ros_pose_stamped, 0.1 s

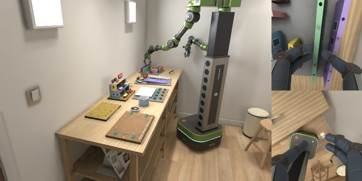R 503 -100 1044, 8 1 -100, 34 -94 2, 36, tips 0 -27 146, 12 26 147, -12 26 147. L 682 421 936, 0 0 -100, 80 61 0, 19, tips 0 18 145, 12 -17 147, -12 -17 147. Base. Camera -1600 1672 1537, 85 -40 -35, -43 -91 0
right_pose: {position: {x: 0.5027, y: -0.0999, z: 1.0436}, orientation: {x: 0.985, y: 0.170, z: 0.038, w: 0.003}}
right_gripper: {position: 0.0356}
right_thumb: {thumb_x: 0.0000, thumb_y: -0.0268, thumb_z: 0.1457}
right_index: {index_x: 0.0115, index_y: 0.0259, index_z: 0.1469}
right_middle: {middle_x: -0.0115, middle_y: 0.0258, middle_z: 0.1469}
left_pose: {position: {x: 0.6815, y: 0.4212, z: 0.9359}, orientation: {x: -0.444, y: -0.896, z: 0.000, w: 0.001}}
left_gripper: {position: 0.0185}
left_thumb: {thumb_x: 0.0000, thumb_y: 0.0182, thumb_z: 0.1451}
left_index: {index_x: 0.0115, index_y: -0.0174, index_z: 0.1465}
left_middle: {middle_x: -0.0115, middle_y: -0.0174, middle_z: 0.1465}
base: {forward: 0.0000, left: 0.0000, turn_left: 0.000}

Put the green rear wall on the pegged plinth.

right_pose: {position: {x: 0.5026, y: -0.0995, z: 1.0437}, orientation: {x: 0.985, y: 0.170, z: 0.039, w: 0.003}}
right_gripper: {position: 0.0360}
right_thumb: {thumb_x: 0.0000, thumb_y: -0.0275, thumb_z: 0.1463}
right_index: {index_x: 0.0115, index_y: 0.0262, index_z: 0.1470}
right_middle: {middle_x: -0.0115, middle_y: 0.0262, middle_z: 0.1470}
left_pose: {position: {x: 0.6807, y: 0.4211, z: 0.9336}, orientation: {x: -0.444, y: -0.896, z: 0.000, w: 0.001}}
left_gripper: {position: 0.0191}
left_thumb: {thumb_x: 0.0000, thumb_y: 0.0185, thumb_z: 0.1452}
left_index: {index_x: 0.0115, index_y: -0.0172, index_z: 0.1462}
left_middle: {middle_x: -0.0115, middle_y: -0.0172, middle_z: 0.1462}
base: {forward: 0.0000, left: 0.0001, turn_left: 0.000}
